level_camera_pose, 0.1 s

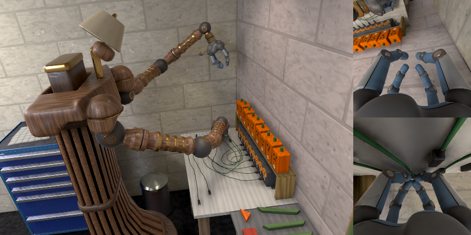R 226 960 1647, 5 65 76, -64 -56 52, 4, tips 0 -15 175, 16 6 176, 2 9 171, -8 -2 171. L 289 488 1763, 42 90 -8, -50 31 81, 34, tips 0 27 179, 27 0 178, 0 -27 179, -27 0 179. Base. Camera 986, -5 44 89, 99 10 0
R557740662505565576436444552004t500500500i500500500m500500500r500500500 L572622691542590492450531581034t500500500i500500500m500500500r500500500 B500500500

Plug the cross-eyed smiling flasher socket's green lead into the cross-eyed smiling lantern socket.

R554734661507564576437444553000t500508496i485489491m498492496r506502496 Lt500499499
